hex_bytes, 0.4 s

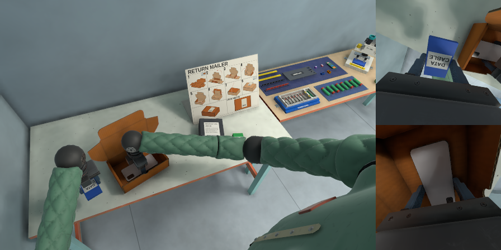R -191 990 529, 0 100 0, 60 0 -80, 72. L -350 875 381, 0 100 0, 80 0 60, 59. Base. Camera 1007, 3 78 62, 100 -4 0

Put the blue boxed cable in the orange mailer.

8017FC8038008008003638008008008008008007AC800800800
